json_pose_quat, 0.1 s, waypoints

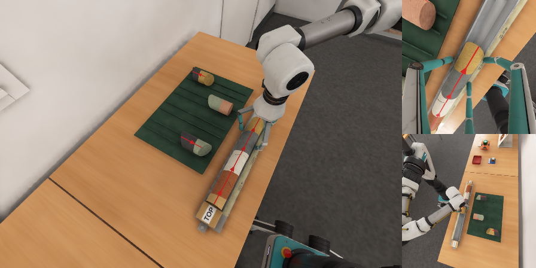R 401 -323 25, 0 -3 -100, -99 14 -1, 85, tips 0 -52 200, 41 24 200, -41 24 200. Base. Camera 445 49 584, 21 -46 -86, -92 -39 -1
{"arm": {"position": [0.401, -0.323, 0.025], "rotation": [0.011, 0.654, -0.756, 0.013], "gripper": 0.085, "thumb": [0.000, -0.052, 0.200], "index": [0.041, 0.024, 0.200], "middle": [-0.041, 0.024, 0.200]}, "base": [0.000, 0.000, 0.000]}

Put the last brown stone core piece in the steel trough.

{"arm": {"position": [0.402, -0.322, 0.042], "index": [0.040, 0.023, 0.200], "middle": [-0.040, 0.024, 0.200]}}
